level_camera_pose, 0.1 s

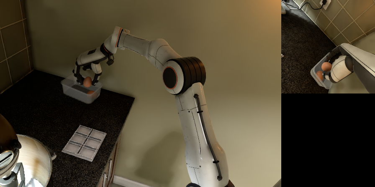R -160 616 885, 0 100 10, -100 0 9, 34, tips 21 38 176, 34 95 178, 9 93 177, -14 61 80, -31 59 72. Camera 1651, 10 59 80, 99 -17 0
R460654471500600510400500509034t500500500i500500500m500500500r500500500l500500500

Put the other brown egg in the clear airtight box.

R455655482500599513400499509019t501510498i499493498m500497499l501500501
